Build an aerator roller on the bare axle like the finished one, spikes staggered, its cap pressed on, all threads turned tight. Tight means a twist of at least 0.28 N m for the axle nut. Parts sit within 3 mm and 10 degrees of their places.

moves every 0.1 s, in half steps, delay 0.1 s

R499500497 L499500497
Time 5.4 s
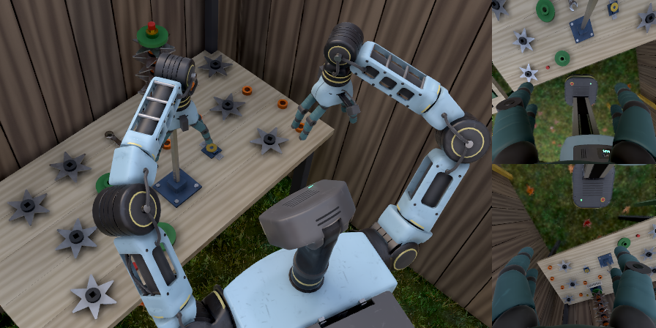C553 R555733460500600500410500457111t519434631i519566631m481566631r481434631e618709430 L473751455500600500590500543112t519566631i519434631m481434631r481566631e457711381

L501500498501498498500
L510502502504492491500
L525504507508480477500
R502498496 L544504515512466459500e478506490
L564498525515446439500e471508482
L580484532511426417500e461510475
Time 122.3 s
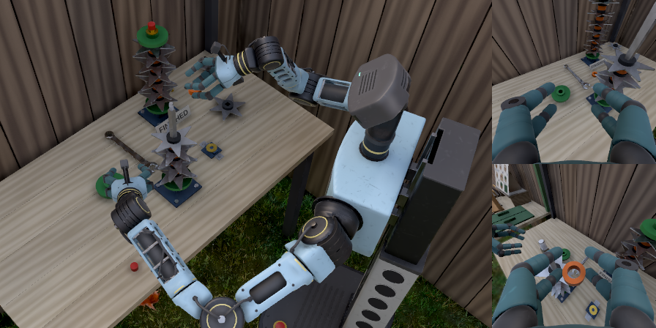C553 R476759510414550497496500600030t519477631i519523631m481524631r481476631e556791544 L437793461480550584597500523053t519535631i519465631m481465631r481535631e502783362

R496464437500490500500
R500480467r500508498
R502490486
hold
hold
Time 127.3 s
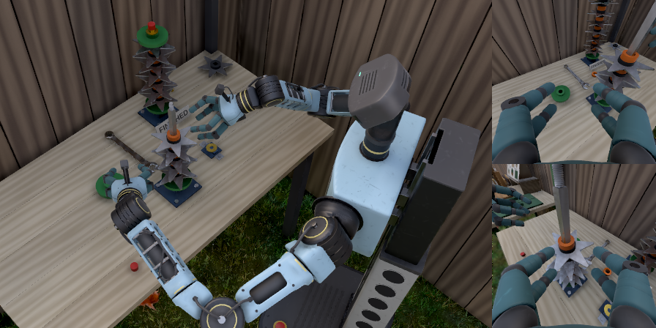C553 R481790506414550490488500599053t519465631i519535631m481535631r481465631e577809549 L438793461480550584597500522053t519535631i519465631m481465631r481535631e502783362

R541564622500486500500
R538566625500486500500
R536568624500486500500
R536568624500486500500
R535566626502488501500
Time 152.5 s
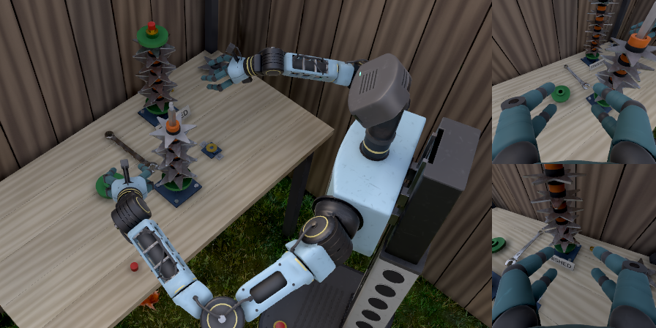C553 R487810578417550526530500595054t519465631i519535631m481535631r481465631e608798566 L438793461480550584597500523053t519535631i519465631m481465631r481535631e502783362

R514556627501522498500e496500500
R513554627502522501500e487504499
R513554627502522501500e478504499
R513556627500520500500
R513556627501520498500
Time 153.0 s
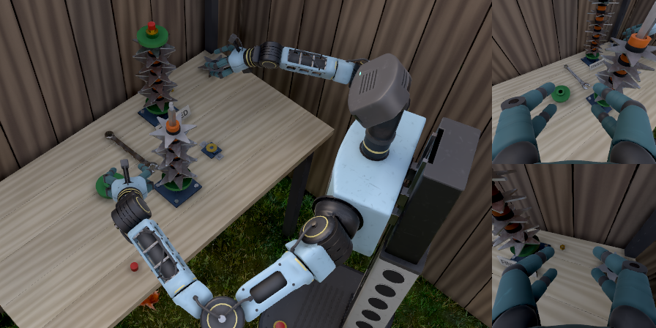C553 R489820603421550537542500591054t519465631i519535631m481535631r481465631e607798566 L438793461480550584597500523053t519535631i519465631m481465631r481535631e502783362

R511556626500520500500
R505558614500520500500
R501560599500516500500
R495554573502512501500
R493544545
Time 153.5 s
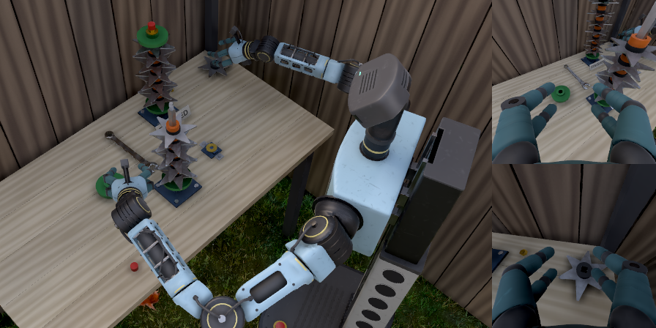C553 R491833628427550546554501584054t519465631i519535631m481535631r481465631e598799565 L438793461480550584597500523053t519535631i519465631m481465631r481535631e502783362

R493526521
R495512506501502498500
hold
hold
hold
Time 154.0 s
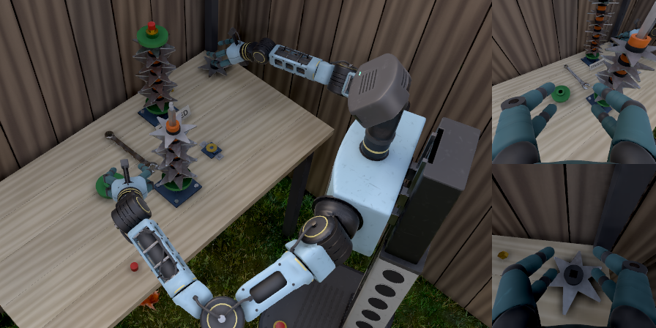C553 R490839634429550549557500582054t519465631i519535631m481535631r481465631e591799563 L438793461480550584597500523053t519535631i519465631m481465631r481535631e502783362

hold
hold
R502496496
R500496496
hold
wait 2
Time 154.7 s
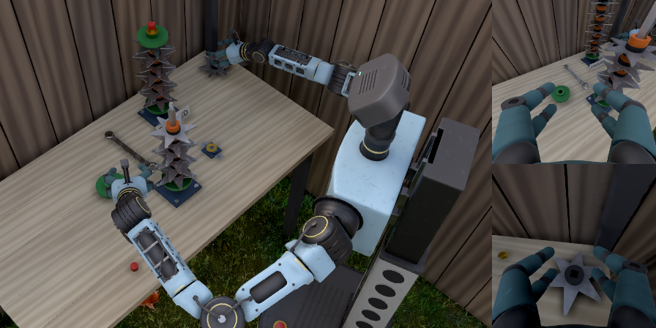C553 R490838634429550549557500582054t519465631i519535631m481535631r481465631e591800563 L438793461480550584597500523053t519535631i519465631m481465631r481535631e502783362

hold
R497510501
R493522506
R490536508
R490544508
R493542506
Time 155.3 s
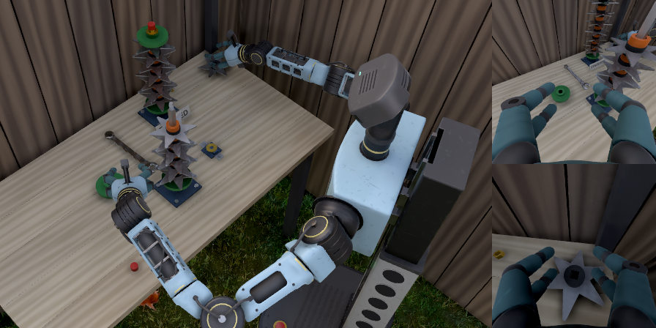C553 R488842635429550549556500583054t519465631i519535631m481535631r481465631e588799562 L438793461480550584597500523053t519535631i519465631m481465631r481535631e502783362

R498534504
R500520500
hold
hold
Rt500506500i500494500m500494500r500506500
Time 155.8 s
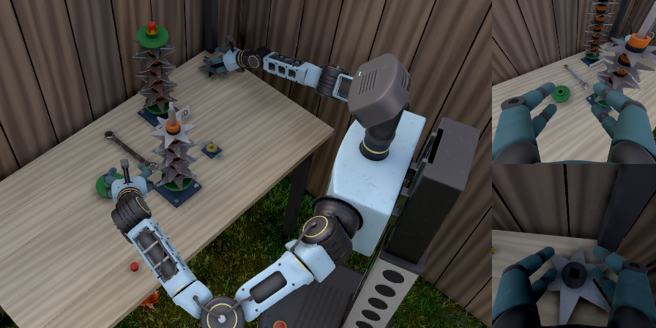C553 R487848636429550549557500582054t519465631i519535631m481535631r481465631e581799560 L438793461480550584597500523053t519535631i519465631m481465631r481535631e502783362

R503500497t500512500i500488500m500488500r500512500
Rt500512500i500488500m500488500r500512500
Rt500504499i500494499m500494499r500506499
Rt500510497i500483495m500483495r500517495
Rt500516493i500474489m500472489r500528489
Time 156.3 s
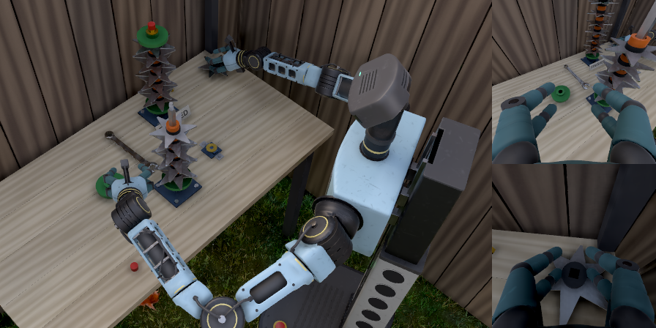C553 R487848636429550549557500582029t519477630i519522630m481526631r481474631e582799560 L438793461480550584597500523053t519535631i519465631m481465631r481535631e502783362

Rt500519492i500472487m500468486r500532486
Rt500511496i500484492m500471488r500529488
Rt500488506i500518508m500496501r500503501
hold
Ri500518507
